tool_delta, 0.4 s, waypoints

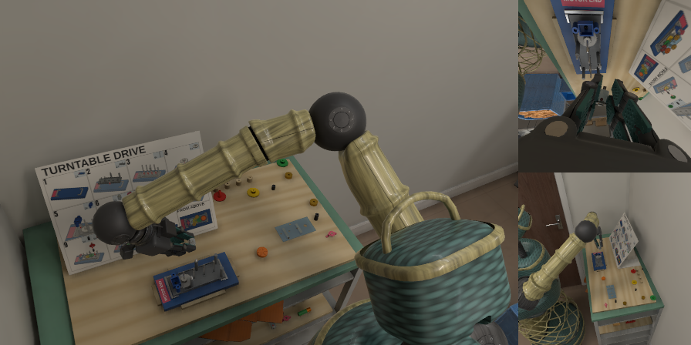R -116 884 610, 49 79 36, -24 -28 93, 19. Camera 1059, 6 71 70, 100 -8 0

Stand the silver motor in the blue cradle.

R538470483508486470492
